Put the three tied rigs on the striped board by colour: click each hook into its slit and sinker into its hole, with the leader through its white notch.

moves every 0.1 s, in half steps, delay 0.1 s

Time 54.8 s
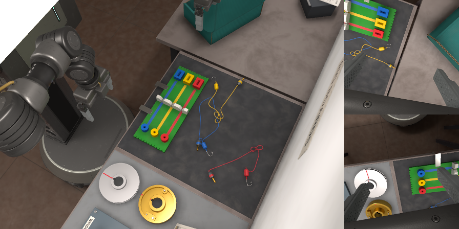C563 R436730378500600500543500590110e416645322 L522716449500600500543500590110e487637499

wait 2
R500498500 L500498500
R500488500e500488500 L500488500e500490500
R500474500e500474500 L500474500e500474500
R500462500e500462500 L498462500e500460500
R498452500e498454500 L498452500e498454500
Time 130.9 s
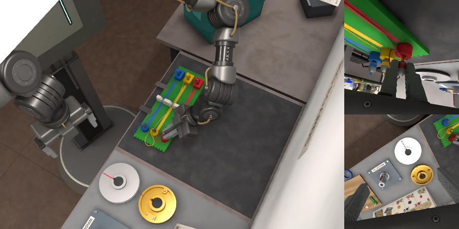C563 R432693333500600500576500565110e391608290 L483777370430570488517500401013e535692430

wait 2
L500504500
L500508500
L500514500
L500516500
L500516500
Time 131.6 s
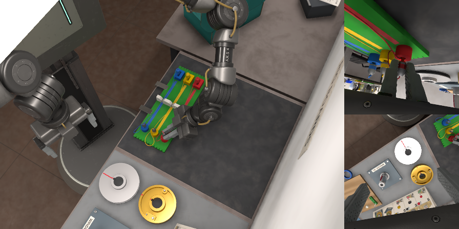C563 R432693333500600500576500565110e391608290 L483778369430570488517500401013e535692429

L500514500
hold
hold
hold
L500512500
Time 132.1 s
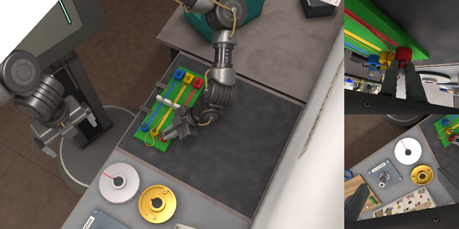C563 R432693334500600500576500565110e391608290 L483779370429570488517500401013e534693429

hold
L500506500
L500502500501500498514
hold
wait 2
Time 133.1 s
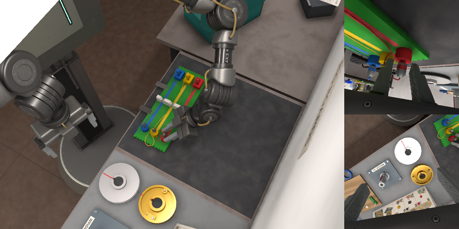C563 R432693333500600500576500565110e391608290 L483779370430571488517500401027e534693429

L500500500500500500473
hold
hold
hold
hold
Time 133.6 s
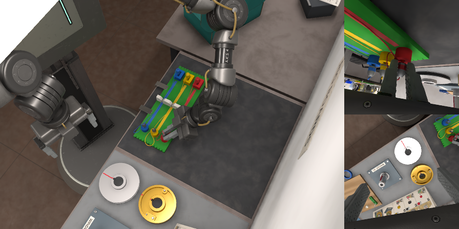C563 R432693333500600500576500565110e391608290 L483779369430571488517500401014e535693429

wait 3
L500506500
L500510500
L500510500
L500510500500500498500
L500510500
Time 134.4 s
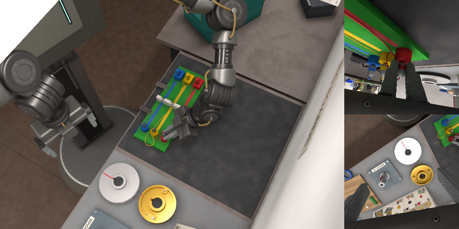C563 R432693334500600500576500565110e391608290 L483780369430570488517500401013e534693429

hold
hold
L500506500
L500504500500500498514
L500502500
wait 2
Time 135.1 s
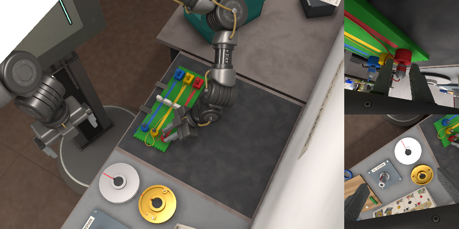C563 R432693333500600500576500565110e391608290 L483780370430570488517500401027e534693429

hold
hold
L500500500500500500473
hold
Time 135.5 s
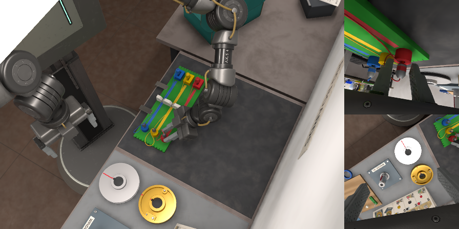C563 R432693333500600500576500565110e391608290 L483780370430571488517500401027e534693429

hold
hold
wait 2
L500504500
L500506500
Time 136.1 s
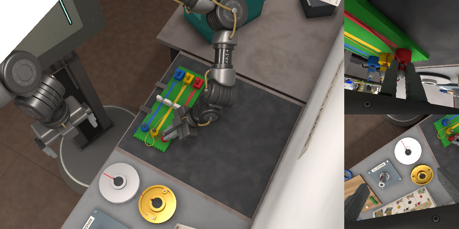C563 R432693333500600500576500565110e391608290 L483780369430570488517500401013e534693429

L500508500
hold
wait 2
L500506500
L500504500500500498514
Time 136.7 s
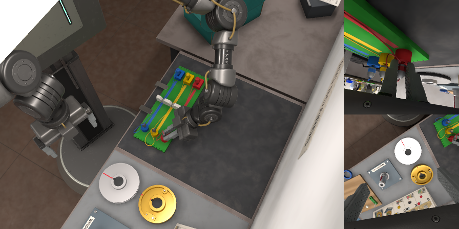C563 R432693333500600500576500565110e391608290 L483780369430570488517500401013e534694429

hold
hold
hold
hold
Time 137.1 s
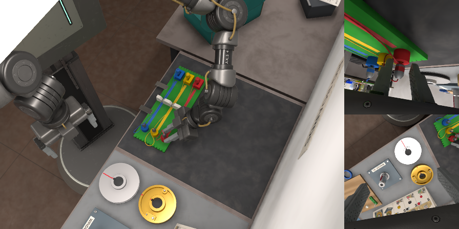C563 R432693333500600500576500565110e391608290 L483780369430570488516499401027e534693429

hold
L499504504502500500500
hold
hold
L499504504502500500473
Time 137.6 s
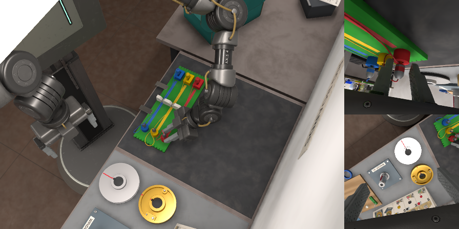C563 R432693333500600500576500565110e391608290 L483780369430570488517499401027e534693429

hold
hold
hold
hold
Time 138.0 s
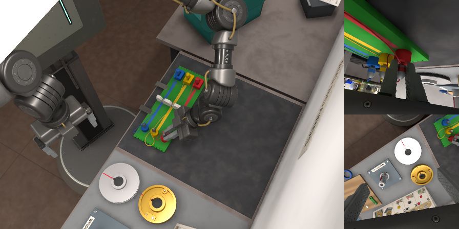C563 R432693334500600500576500565110e391608290 L483780369430571488517500401013e534693429

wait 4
L500506500
hold
hold
L500508500
L500510500
hold
L500512500
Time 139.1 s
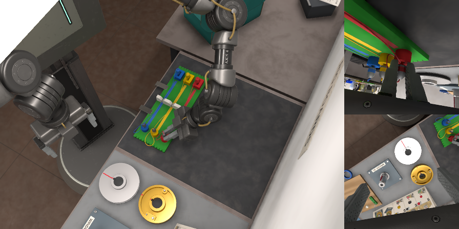C563 R432693333500600500576500565110e391608290 L483780369430570488517500401013e534694428

hold
hold
L500514500
L500518500
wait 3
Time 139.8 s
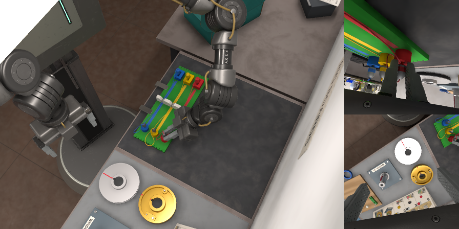C563 R432693334500600500576500565110e391608290 L483780369429570488517500401013e534694428

L500522500
L500524500
L500526500
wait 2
L500530500
L500532500
L500534500
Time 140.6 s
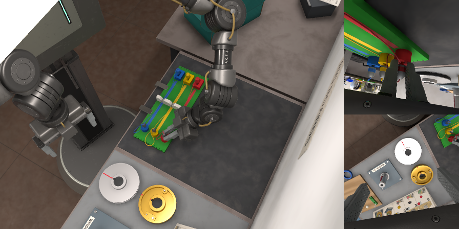C563 R431693334500600500576500565110e391608290 L483780369429569488517500401013e534694428

hold
hold
hold
L498518500
L498504500501500494510
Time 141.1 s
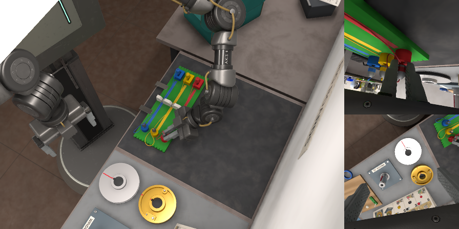C563 R431693334500600500576500565110e391608290 L483780369428569488517500401013e534694428

L498502500501500496507
hold
hold
L499500502
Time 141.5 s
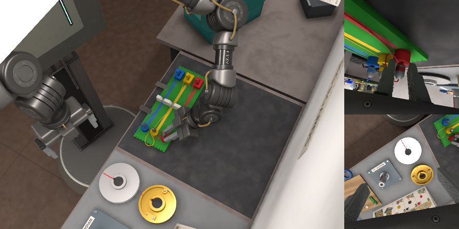C563 R432693333500600500576500565110e391608290 L483780369430570488517500401020e534694429

L498496500
L500494498
L501494498
L500498500
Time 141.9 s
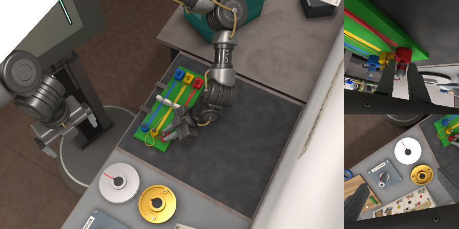C563 R432693333500600500576500565110e391608290 L483779369430571488517500401020e534693429

hold
L498500500500500500480
L500500500
hold
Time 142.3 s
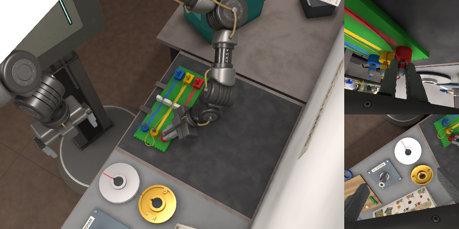C563 R432693333500600500576500565110e391608290 L483779369430571488517500401014e534693429

hold
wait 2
L500494500
L500484500
L500468500
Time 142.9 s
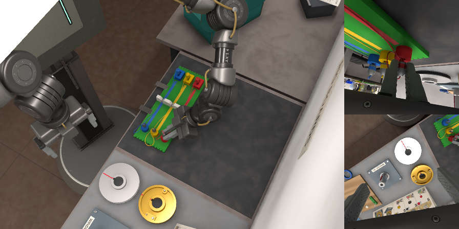C563 R432693333500600500576500565110e391608290 L483779369430571488517500401013e535693429

L500456500
L500460502
L500472502
L498486500
